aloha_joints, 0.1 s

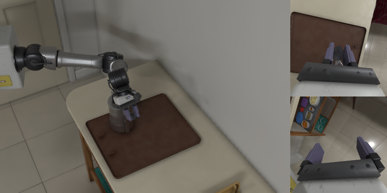R joints 78 22 -54 98 -95 89 11, 543 -8 199, 15 53 -83, 88 -46 -14, 94. L joints 9 79 20 98 -115 89 20, 453 655 188, 51 25 -82, 36 -93 -6, 27. Torso joints 169. Base. Camera 1509 549 1372, -70 11 -71, 15 99 0
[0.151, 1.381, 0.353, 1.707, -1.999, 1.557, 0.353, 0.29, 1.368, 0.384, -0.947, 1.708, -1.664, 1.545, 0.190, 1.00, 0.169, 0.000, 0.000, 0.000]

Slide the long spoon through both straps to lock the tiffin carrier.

[0.117, 1.340, 0.428, 1.736, -2.030, 1.611, 0.353, 0.01, 1.366, 0.385, -0.947, 1.710, -1.664, 1.545, 0.190, 1.00, 0.169, 0.000, 0.000, 0.001]
